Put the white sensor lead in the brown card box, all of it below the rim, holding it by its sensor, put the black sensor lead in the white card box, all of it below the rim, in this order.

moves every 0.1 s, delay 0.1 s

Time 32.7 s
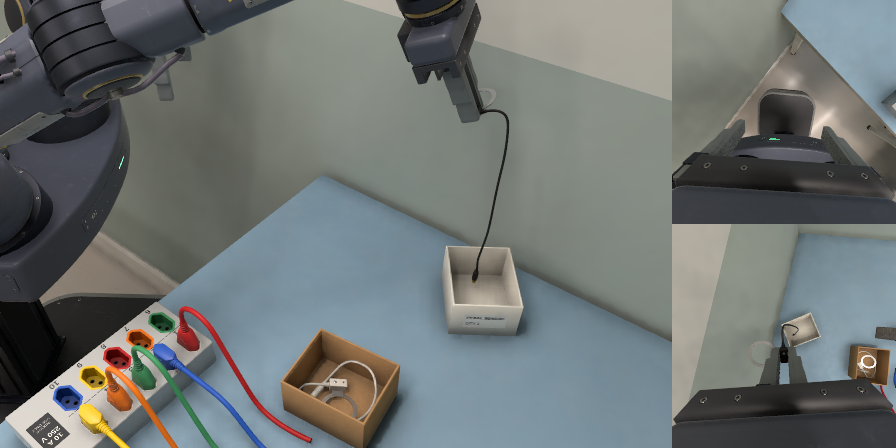C542 R539598401540592498465513407011e442566385 L438617461500600500497500400110e393528518

R516517492507515495500
R523517489510521492500
R526515487513526490500
R527515486515530488500
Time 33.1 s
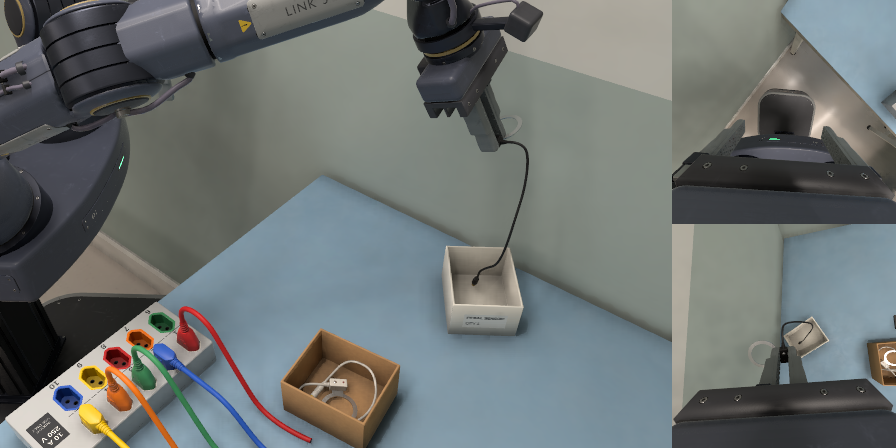C542 R548605397548588498443530423011e444571384 L438617461500600500497500400110e393528518

R524515486517532489500
R521517486520534490500
R515518488521534493500
R507518490522533496500
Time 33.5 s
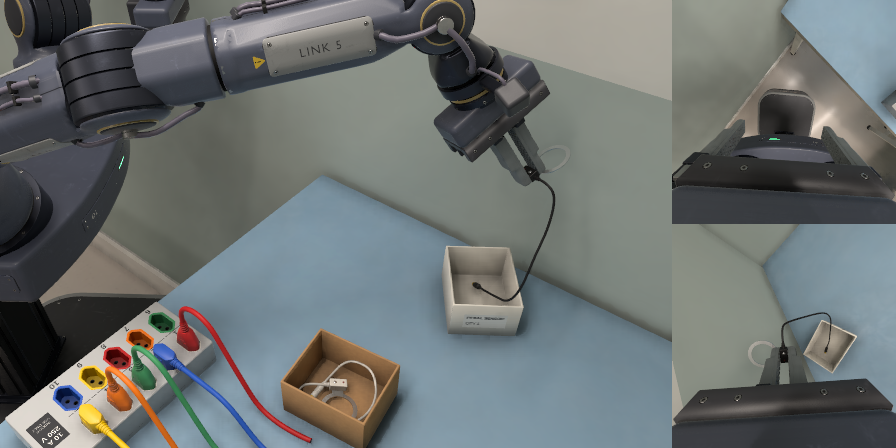C542 R557613391558582496422554469011e446575383 L438617461500600500497500400110e393528518

R502519492522534498500
R498519493523534500500e504511496
R495519495523534502500
R494517496523534502500
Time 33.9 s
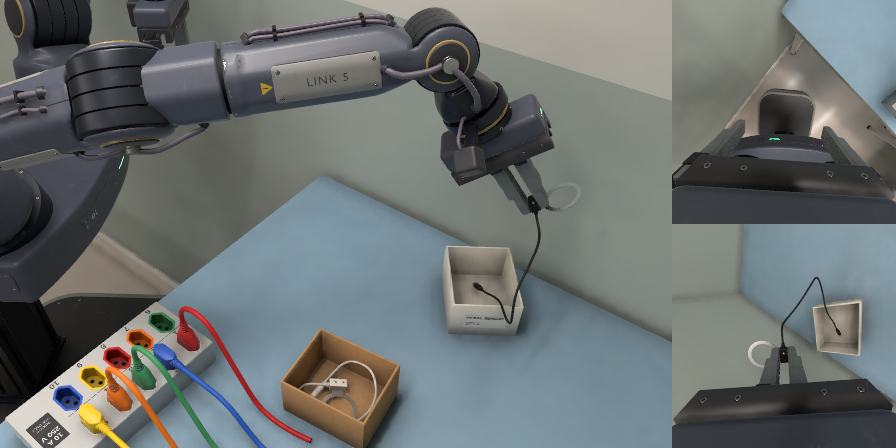C542 R557622388555583495421554529011e447579381 L438617461500600500497500400110e393529518

R495514498522535501500
R495512498522536501500
R497510499522535500500
R500508500522536498500
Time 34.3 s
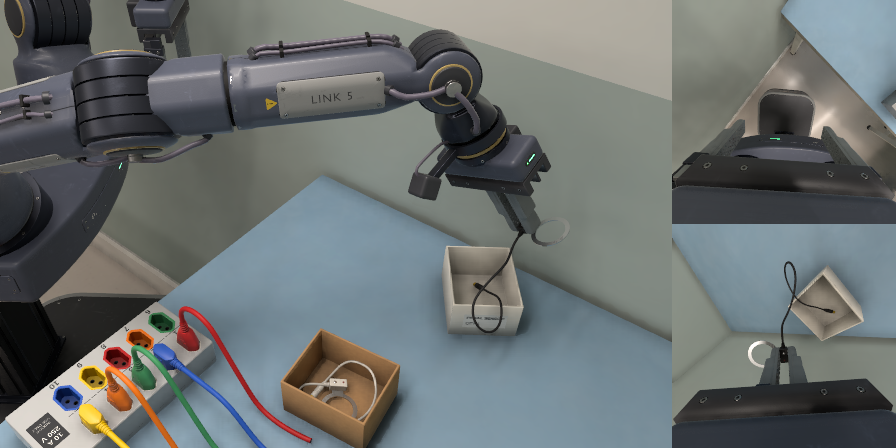C542 R556627387552586495449536578011e448580381 L438617461500600500497500400110e393529518

R502507500522536497500
R504505501521535496500
R505505500521534495500
R506504501521532494500
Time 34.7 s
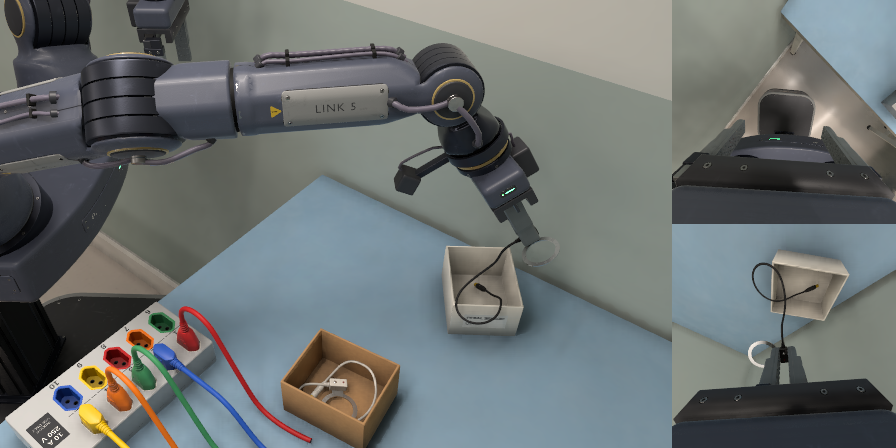C542 R558630387553584494498508600011e449581382 L438617461500600500497500400110e393529518

R507505500520530494500
R508505500519528494500
R508506499519528493500
R506506499518526494500
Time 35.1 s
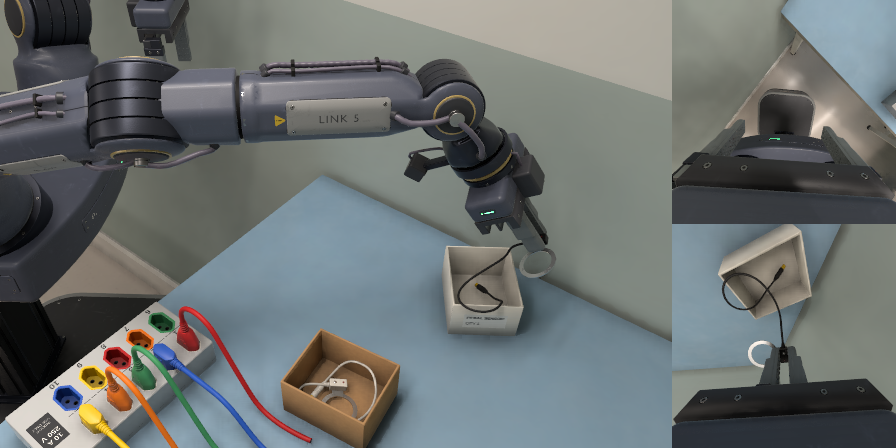C542 R562633386558581494539478589011e449583383 L438617461500600500497500400110e393529518

R505505499519526495500e502508499
R503504500519526496500
R500504499520528497500
R497503501521528499500
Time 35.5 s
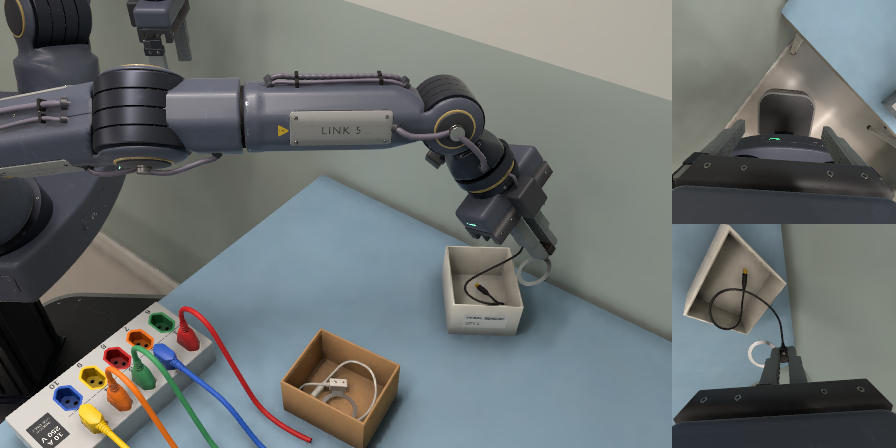C542 R564636386561579494567454558011e450584383 L438617461500600500497500400110e393528518

R493501501523530501500
R489501501523531503500
R486502501523533504500
R484503502523535505500
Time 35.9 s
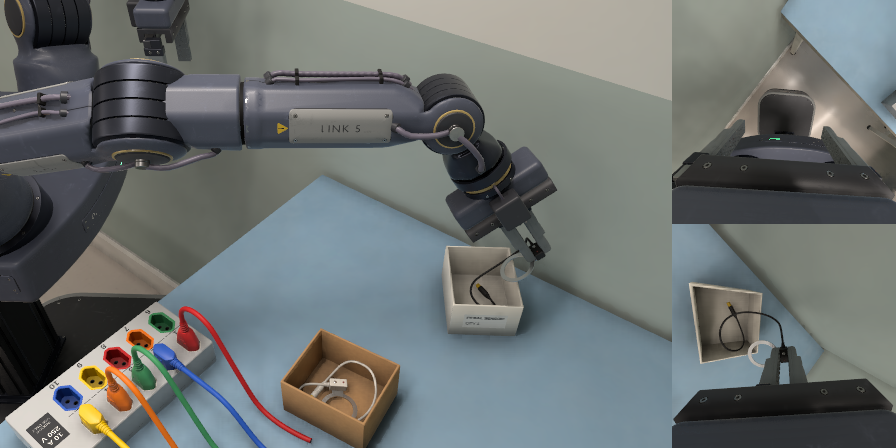C542 R560637386555583494584445505011e450583384 L438617461500600500497500400110e393528518

R483506501522536506500
R484509501521536507500
R485514501520536506500
R485519500518536506500
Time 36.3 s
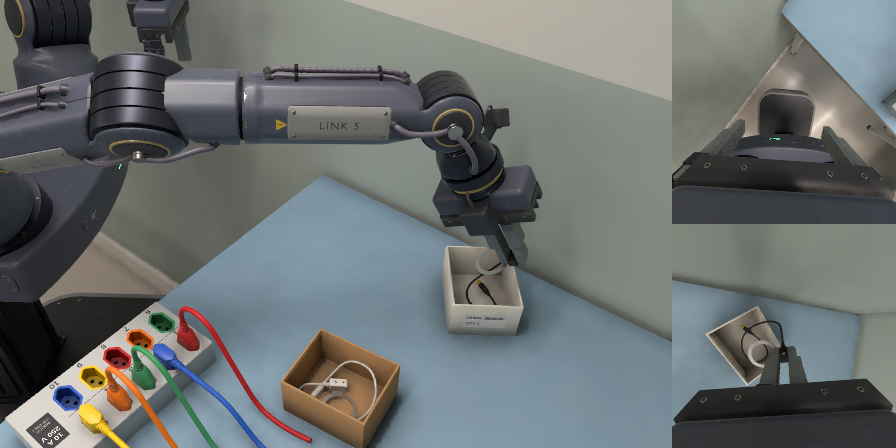C542 R555640386545589495577458452011e450582384 L438617461500600500497500400110e393528518

R487524499516535506500
R489528499514533505500
R491530499512529504500
R492529498509524503500e502515497
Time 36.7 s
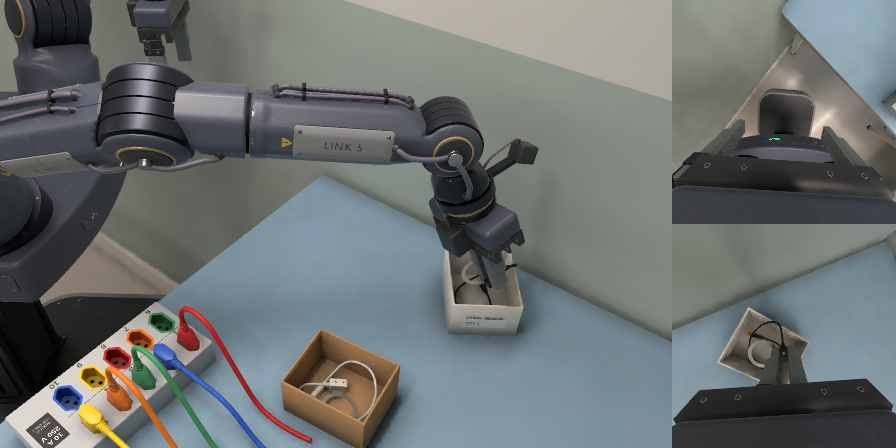C542 R550651386536593496545479413011e451586385 L438617461500600500497500400110e393528518

R495526499506517502500
R497523499504511501500
R498512500502505500500
R498504500
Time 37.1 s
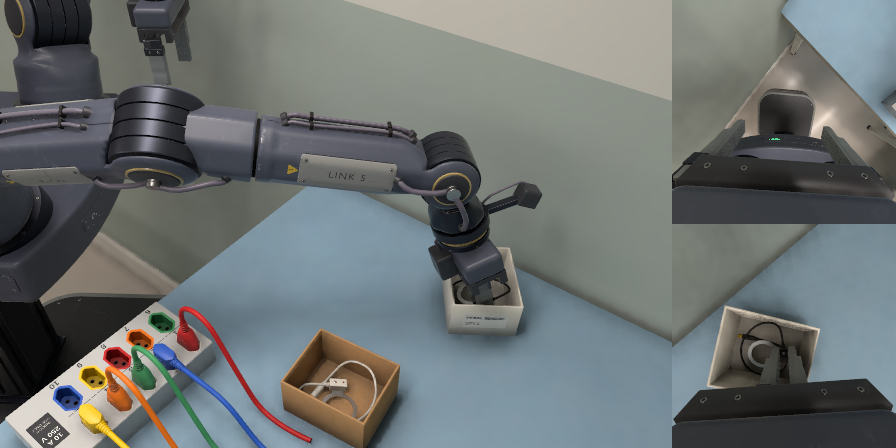C542 R548662385532595496525488404011e452592385 L438617461500600500497500400110e393528518

hold
hold
hold
hold
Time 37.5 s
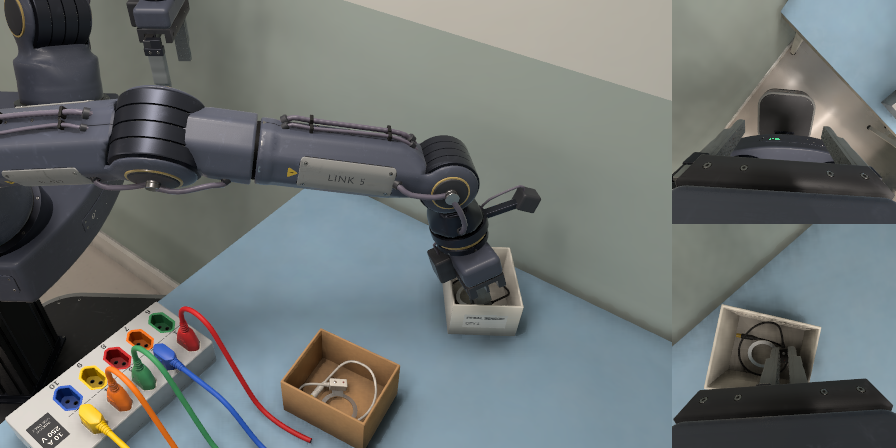C542 R548662385532595496525488404011e452592384 L438617461500600500497500400110e393528518

hold
R499499500500500500510
R499499500500500500509
hold
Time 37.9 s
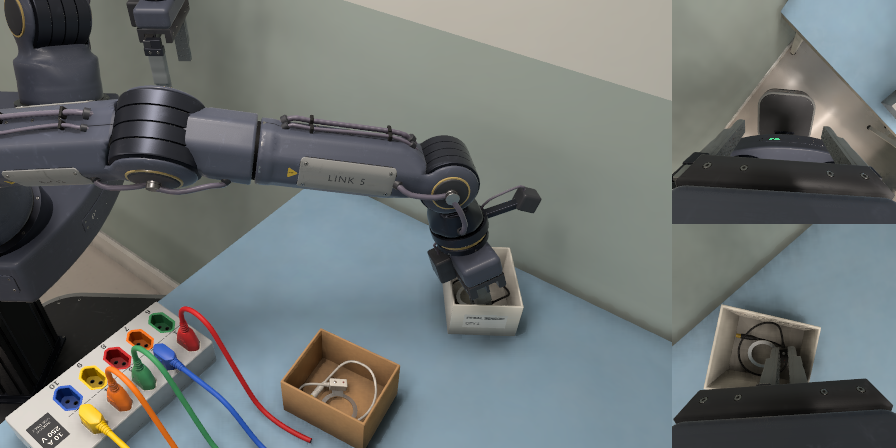C542 R548662385532595496525488404011e452592384 L438617461500600500497500400110e393528518

hold
hold
hold
hold
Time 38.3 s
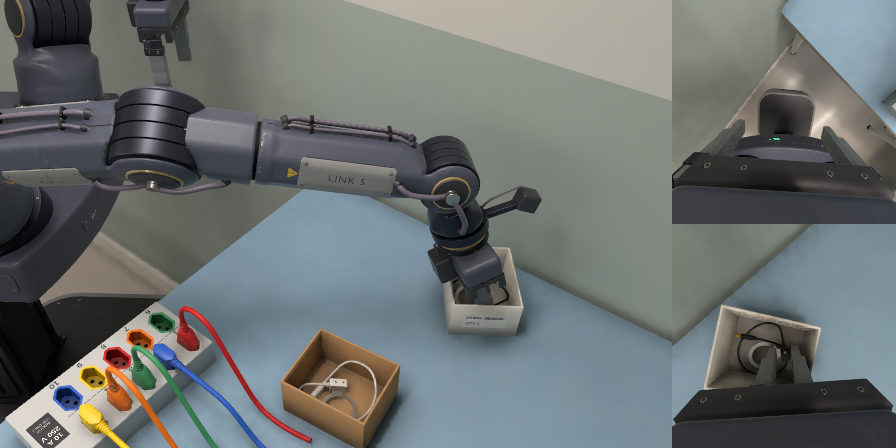C542 R548662385532595496525488404020e452592384 L438617461500600500497500400110e393528518

R498494501
R496485501
R494472501
R493461501500500499521
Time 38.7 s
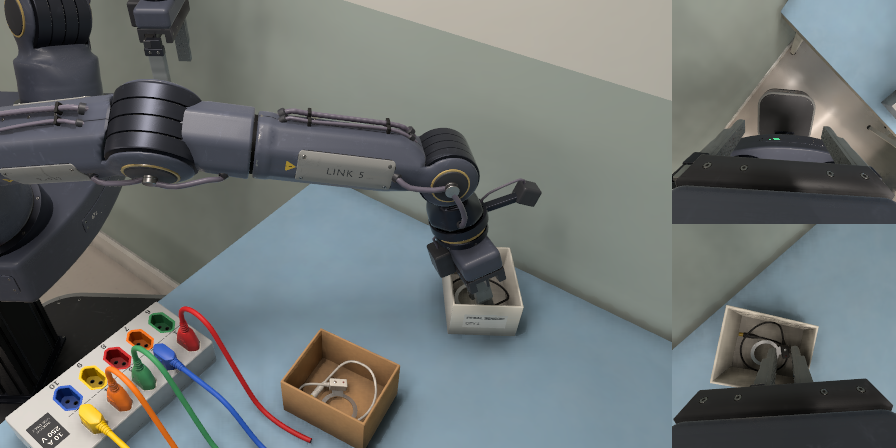C542 R547656385532595496525488404020e451587384 L438617461500600500497500400110e393528518

R493452501
R495446501500500498540
R497447501500500497540
R498450501500500497540
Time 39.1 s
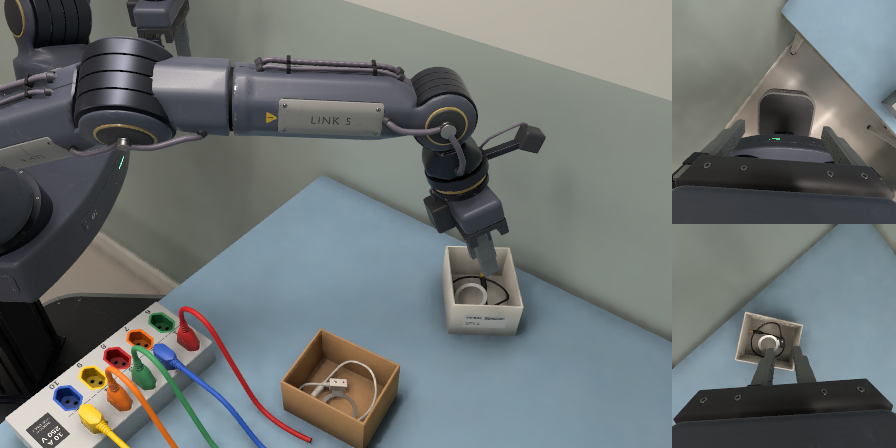C542 R546638386534594496524487404032e448578383 L438617461500600500497500400110e393528518

R498458500500500497530
R499471500
R499483501499500499500
hold
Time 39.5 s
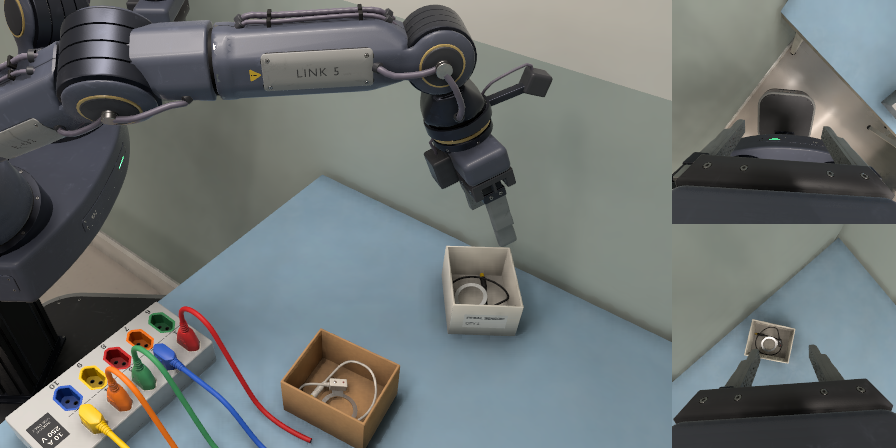C542 R545623386538593496524486404070e445572384 L438617461500600500497500400110e393528518

hold
hold
hold
hold
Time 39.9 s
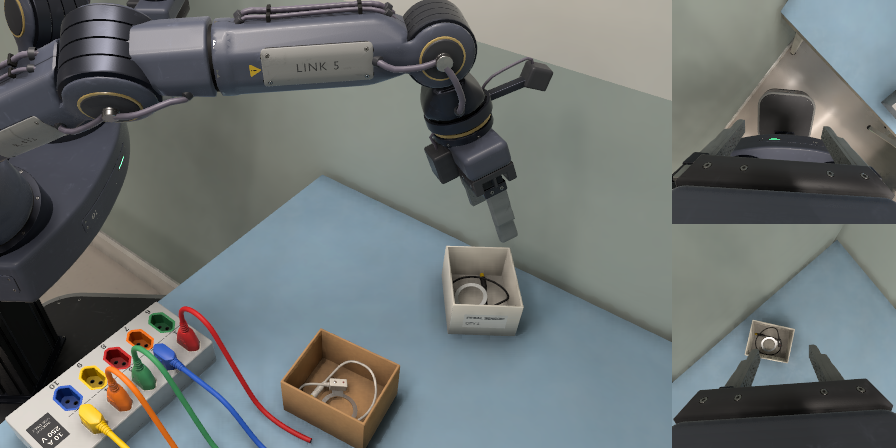C542 R545622386538592496524486404070e445571385 L438617461500600500497500400110e393528518

hold
hold
hold
hold
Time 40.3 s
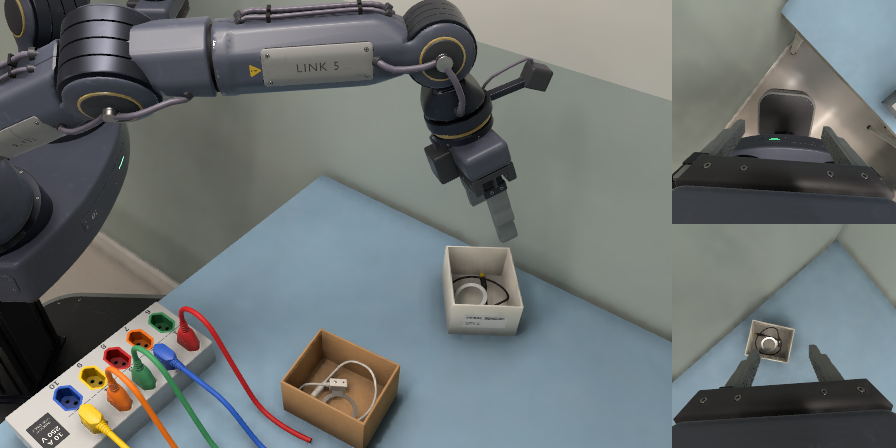C542 R545622386538592496524486404070e445571385 L438617461500600500497500400110e393528518

done
